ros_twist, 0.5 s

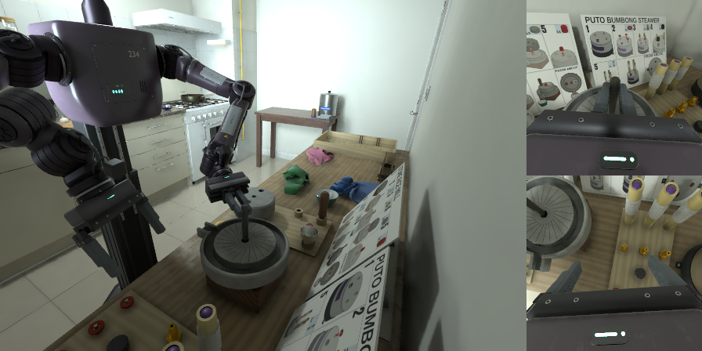R 503 -285 218, 48 13 -87, 25 -97 0, 110. L 599 -70 211, 84 -47 -26, -49 -87 0, 15. Base. Camera 887 -483 537, -45 79 -42, 87 49 1

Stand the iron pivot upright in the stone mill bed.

right_twist: {linear: {x: 0.000, y: 0.000, z: 0.000}, angular: {x: 0.00, y: 0.00, z: 0.00}}
right_gripper: {position: 0.110}
left_twist: {linear: {x: -0.003, y: 0.000, z: -0.034}, angular: {x: 0.00, y: 0.00, z: 0.00}}
left_gripper: {position: 0.000}
cmd_vel: {linear: {x: 0.000, y: 0.000}, angular: {z: 0.000}}
